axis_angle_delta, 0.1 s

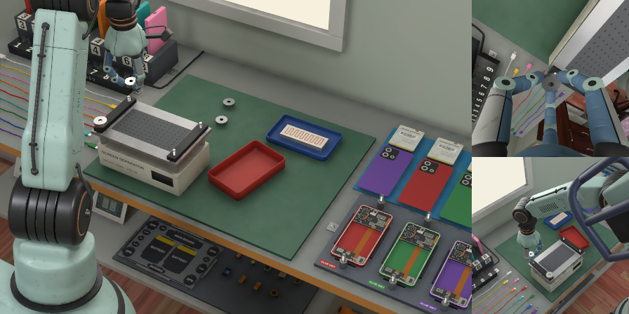R 429 188 173, 1 0 -100, -100 -10 -1, 24, tips 0 -19 146, 17 10 147, -18 10 146. Base. Camera -679 -787 1222, 63 40 -66, 52 -85 -2

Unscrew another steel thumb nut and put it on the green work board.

position: 2.8 -0.6 0.3; rotation: 0.00 0.00 -1.00 24.5; gripper: 0.9; thumb: 0.0 0.5 -0.2; index: -1.0 -0.2 -0.4; middle: 1.0 -0.4 -0.4
